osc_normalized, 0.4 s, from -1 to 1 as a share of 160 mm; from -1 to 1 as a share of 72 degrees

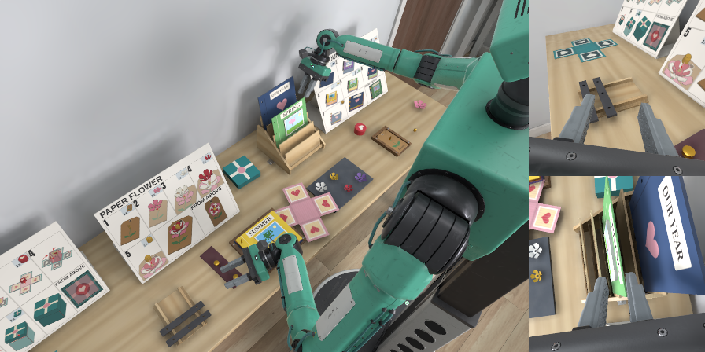R 657 -343 1047, 6 50 -87, 98 -18 -4, 21. L 461 365 920, 52 82 -24, 78 -57 -25, 50. Base. Camera 112 671 2068, 34 -48 -81, -80 -60 1

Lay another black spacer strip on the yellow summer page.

[0.001, 0.002, 0.000, 0.000, 0.000, 0.000, 0.62, 0.125, 0.301, -0.005, -0.155, -0.043, 0.158, 0.09, 0.000, 0.000, 0.000]
